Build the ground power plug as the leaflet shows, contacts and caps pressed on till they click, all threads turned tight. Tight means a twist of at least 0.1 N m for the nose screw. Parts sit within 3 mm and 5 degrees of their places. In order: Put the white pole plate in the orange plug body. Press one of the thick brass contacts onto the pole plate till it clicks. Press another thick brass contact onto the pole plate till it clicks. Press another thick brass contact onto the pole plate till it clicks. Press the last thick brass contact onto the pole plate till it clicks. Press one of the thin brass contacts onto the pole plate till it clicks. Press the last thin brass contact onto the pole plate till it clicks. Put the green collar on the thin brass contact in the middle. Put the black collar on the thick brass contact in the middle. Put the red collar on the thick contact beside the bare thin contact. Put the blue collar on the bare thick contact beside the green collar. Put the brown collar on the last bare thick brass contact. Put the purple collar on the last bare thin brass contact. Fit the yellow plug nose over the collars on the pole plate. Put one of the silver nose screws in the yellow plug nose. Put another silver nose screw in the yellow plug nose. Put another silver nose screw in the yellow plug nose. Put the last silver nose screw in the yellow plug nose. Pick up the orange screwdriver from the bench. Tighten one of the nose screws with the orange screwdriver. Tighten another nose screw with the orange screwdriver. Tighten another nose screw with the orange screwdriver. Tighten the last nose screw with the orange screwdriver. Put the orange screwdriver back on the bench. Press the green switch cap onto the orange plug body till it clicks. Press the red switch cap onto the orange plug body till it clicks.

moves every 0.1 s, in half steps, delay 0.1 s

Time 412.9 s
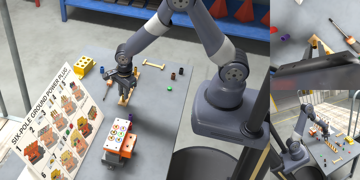C542 R500762517500600500430501572021e546633510

hold
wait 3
R503490500
R503478500
R501462498500502500500
R500450493500506500500
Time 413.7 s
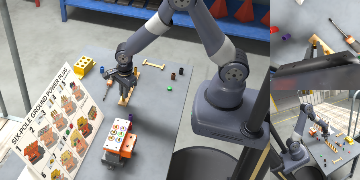C542 R500760516500600500430501572014e548632510

R499452474500518500500
R496460455500532500500
R494458435500544500500
R493452422500554500500
R492450417500558500500
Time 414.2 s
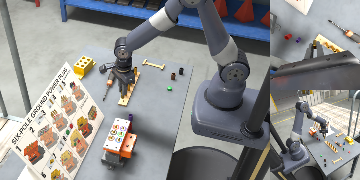C542 R498748507500600500449500586014e555626505

R492450417498560499500
R494450415498560499500
R492450414500560500500
R492452417500560500500
R492456417497560500500
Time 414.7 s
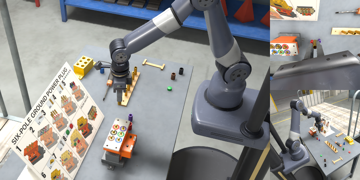C542 R496736486501600500496500600014e561623495

R492462417497560500500
R492470417500560500500
R491482416500560500500
R492492417500560500500
R493498420499558502500
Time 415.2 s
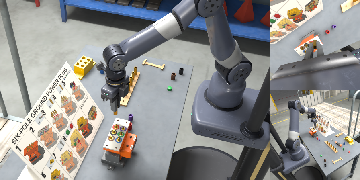C542 R492726460501600500555499583014e561624486

R492502427499552502500
R494506441500542500500
R497508458498532499500
R500514477497520500500
R500518493499508502500
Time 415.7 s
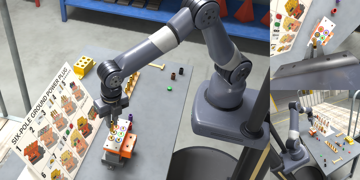C542 R490727442501600500586499552014e557629477

R500514500
hold
R502498501
hold
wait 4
R502508504
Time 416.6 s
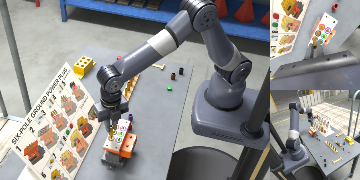C542 R490730441501600500587500549014e556630476

R502520504
R502522504
R502518501
R502512501
hold
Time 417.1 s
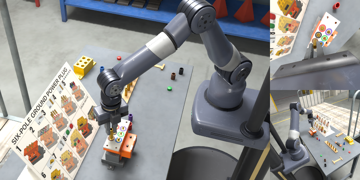C542 R490735441501600500587499549014e554632475

hold
R502500501500500500510
hold
hold
hold
R502490501
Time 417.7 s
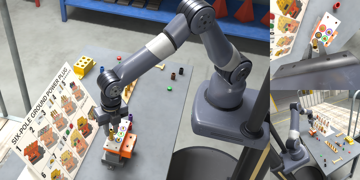C542 R490735441501600500587499549024e554632475

R502480501
R503476502
R503478502
R502482501
hold
